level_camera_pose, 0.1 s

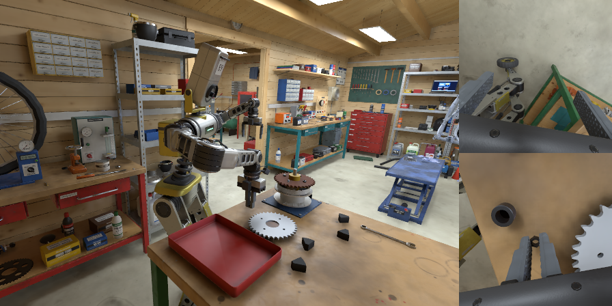R 100 465 919, 0 100 0, 78 0 -62, 12. L 153 287 1526, 0 100 0, 89 0 -45, 110. Base. Camera 500, 1 26 97, 100 -3 0
R525616480500600500578500438012 L538572631500600500589500455110 B500500500

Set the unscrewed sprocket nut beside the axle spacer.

R525621480500600500576500436000
